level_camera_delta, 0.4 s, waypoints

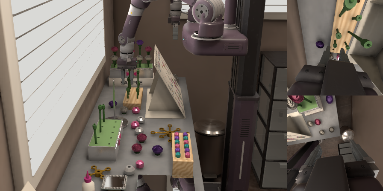R 191 469 2272, 0 100 0, 6 0 100, 94. L -82 613 1824, 1 100 -1, 100 -1 -5, 32. Base. Camera 741, 0 35 94, 100 0 0

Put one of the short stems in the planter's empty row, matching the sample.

L499546499 B500500500
